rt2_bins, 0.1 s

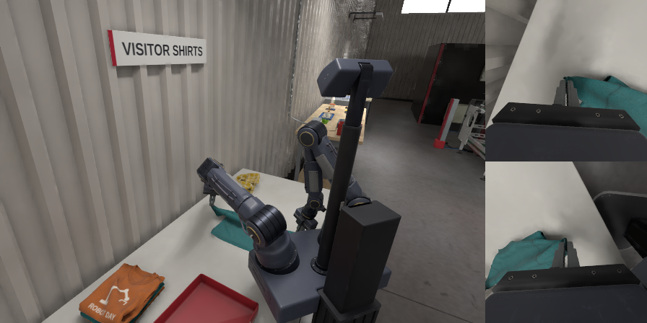R 273 -98 78, 24 10 -97, -95 -19 -25, 5. L 652 244 79, 6 10 -99, -30 -95 -12, 2. Base. Camera -596 562 889, 86 -34 -39, -35 -93 4

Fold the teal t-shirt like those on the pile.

0 127 129 128 129 129 128 240 127 129 128 129 129 128 255 128 128 128
